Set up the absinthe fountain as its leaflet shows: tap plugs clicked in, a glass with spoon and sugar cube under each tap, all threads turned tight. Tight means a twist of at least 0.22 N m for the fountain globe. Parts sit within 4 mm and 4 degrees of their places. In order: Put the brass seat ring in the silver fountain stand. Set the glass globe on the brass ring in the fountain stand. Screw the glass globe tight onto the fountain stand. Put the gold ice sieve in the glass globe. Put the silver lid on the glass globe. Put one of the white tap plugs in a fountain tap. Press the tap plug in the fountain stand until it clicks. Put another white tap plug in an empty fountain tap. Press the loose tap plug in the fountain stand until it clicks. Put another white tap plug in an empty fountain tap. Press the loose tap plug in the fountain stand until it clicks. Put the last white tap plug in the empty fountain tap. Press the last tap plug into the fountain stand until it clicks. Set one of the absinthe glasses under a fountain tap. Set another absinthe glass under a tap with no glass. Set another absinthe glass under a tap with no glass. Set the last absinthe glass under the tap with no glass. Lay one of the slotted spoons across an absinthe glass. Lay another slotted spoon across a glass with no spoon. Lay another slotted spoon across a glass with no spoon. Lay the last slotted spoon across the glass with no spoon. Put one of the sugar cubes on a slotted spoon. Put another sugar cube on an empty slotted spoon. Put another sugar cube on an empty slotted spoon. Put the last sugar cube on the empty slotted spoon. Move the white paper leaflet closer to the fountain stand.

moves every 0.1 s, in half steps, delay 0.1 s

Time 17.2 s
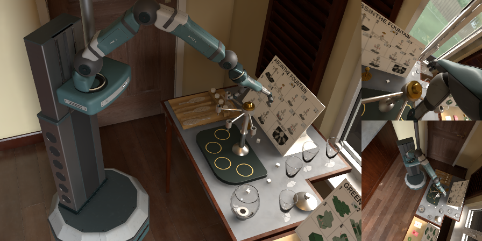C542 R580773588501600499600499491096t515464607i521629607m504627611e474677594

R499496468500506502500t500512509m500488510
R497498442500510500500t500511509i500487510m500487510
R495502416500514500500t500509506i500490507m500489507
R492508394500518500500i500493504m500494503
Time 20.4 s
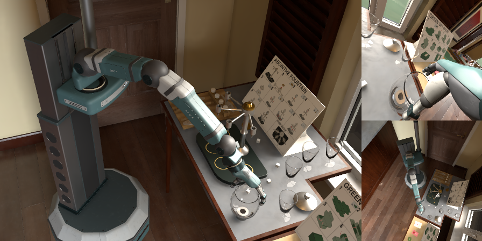C542 R573813500500600500584500445096t515484622i521609622m504610623e483716554

hold
hold
Rt500506502i500494502m500495502
hold
hold
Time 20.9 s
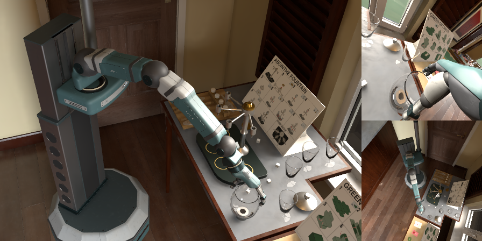C542 R573814500500600500584500445096t515485622i521608623m504609623e483717554

Ri500499501m500496501
Ri500492501m500494500
hold
Rt500496499i500494500m500495500
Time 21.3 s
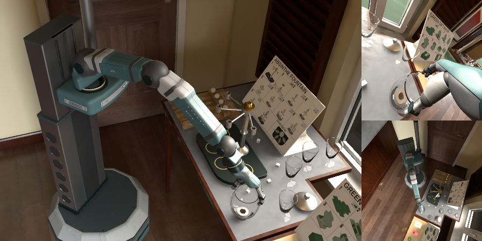C542 R573814500500600500584500445096t516490624i521602625m504603625e483717554

Ri500499500m500494500
Ri500501500m500494500
Rm500495500
Rt500504501i500498500m500499500
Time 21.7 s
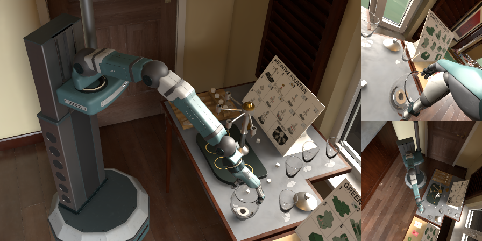C542 R573814500500600500584500445095t516486623i521597625m504596625e483717554

Rt500512503i500492501m500497500
Rt500521504i500486501m500494500
Rt500527504i499482501m500491500
Rt500524503m500491500
Rt500527503i499479499m500487499
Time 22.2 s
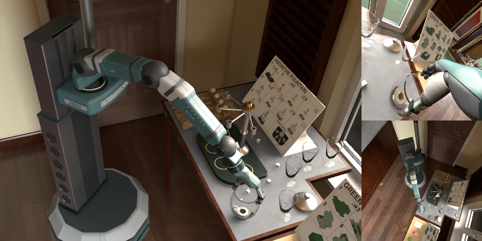C542 R573814500500600500584500445086t516493625i521594626m504595625e483717554

R500490500
R500470500i499479500
R499448504i499481500
R494436511
